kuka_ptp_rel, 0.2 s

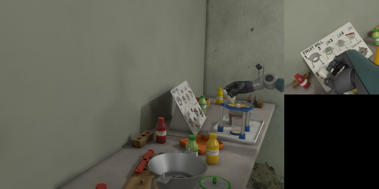R joints 49 35 -44 84 91 -39 33, 659 -13 241, -6 89 -45, 99 9 6, 14, tips 17 32 124, 23 62 125, 4 59 124, -10 41 110, -25 52 107. Torso joints 733. Base. Camera -640 843 540, 94 -27 -20, -28 -96 -1

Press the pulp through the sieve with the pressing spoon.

GRIP(0.0)
